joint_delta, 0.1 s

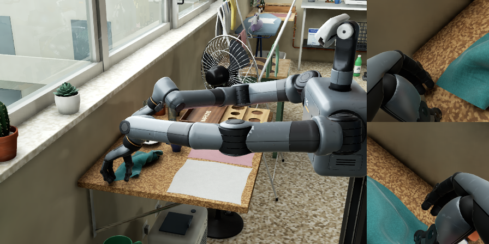R joints 58 44 -47 87 42 -80 57, 714 -175 82, -3 3 -100, 98 -17 -4, 35, tips 17 22 123, 26 73 125, 6 74 124, -15 72 121. L joints 86 25 -81 37 -102 53 -155, 758 31 27, -3 9 -100, -99 15 5, 33, tips 17 -23 124, 26 -73 125, 6 -72 124, -15 -71 121. Torso joints 634. Base. Camera 449 1346 794, 6 -92 -39, -100 -7 0

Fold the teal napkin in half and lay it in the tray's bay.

R503495492478508501499494t500502500i500496500m500495500r500497500 L506499502497503506497491t501494499i499505499m500503500r500504500 B500500500
